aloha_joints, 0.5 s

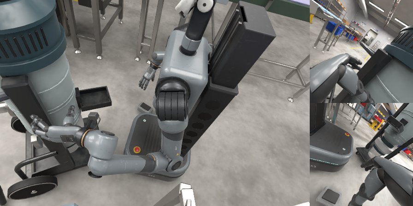R joints -46 38 5 111 81 -58 -89, 190 -372 378, 0 1 -100, 45 89 1, 96, tips 17 -13 122, 29 106 123, 6 107 125, -18 107 121. L joints -18 10 40 136 -112 61 -135, 447 309 843, 64 -72 -26, -75 -66 -1, 96, tips 17 13 122, 29 -106 123, 6 -107 125, -18 -107 121. Torso joints 391. Camera 137 597 1416, -2 -61 -79, -97 -18 17
[-0.318, 0.166, 0.699, 2.381, -1.954, 1.058, -2.348, 1.00, 0.017, 0.013, 0.122, 0.029, -0.106, 0.123, 0.006, -0.107, 0.125, -0.018, -0.107, 0.121, -0.804, 0.659, 0.094, 1.929, 1.409, -1.011, -1.557, 1.00, 0.017, -0.013, 0.122, 0.029, 0.106, 0.123, 0.006, 0.107, 0.125, -0.018, 0.107, 0.121, 0.391]

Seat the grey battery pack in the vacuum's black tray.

[-0.324, 0.213, 0.499, 2.078, -1.652, 0.642, -2.618, 1.00, 0.017, 0.013, 0.122, 0.029, -0.106, 0.124, 0.006, -0.107, 0.125, -0.018, -0.107, 0.121, -0.701, 0.614, -0.002, 1.704, 1.421, -0.986, -1.758, 1.00, 0.017, -0.013, 0.122, 0.029, 0.106, 0.124, 0.006, 0.107, 0.125, -0.018, 0.107, 0.121, 0.391]
